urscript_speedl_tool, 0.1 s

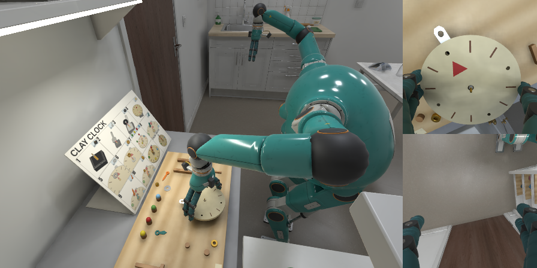R 312 382 1286, 0 100 0, -37 0 -93, 126, tips 0 -75 146, 12 74 147, -12 74 147. L -6 588 406, 2 100 -1, 70 -1 72, 126, tips 0 76 145, 12 -71 146, -12 -72 146. Base. Camera 645, -2 61 80, 100 3 0

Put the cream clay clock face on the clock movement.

speedl(in_tool([0.000, 0.000, 0.000, 0.00, 0.00, 0.00]), a=5) # right
rq_move(0) # right
set_thumb([0.000, 0.000, 0.000]) # right
set_index([0.000, 0.000, 0.000]) # right
set_middle([0.000, 0.000, 0.000]) # right
speedl(in_tool([0.002, -0.001, 0.039, 0.00, 0.00, 0.00]), a=5) # left
rq_move(22) # left
set_thumb([0.000, 0.000, 0.000]) # left
set_index([0.000, 0.000, 0.000]) # left
set_middle([0.000, 0.000, 0.000]) # left
set_base([0.000, 0.000, 0.00])
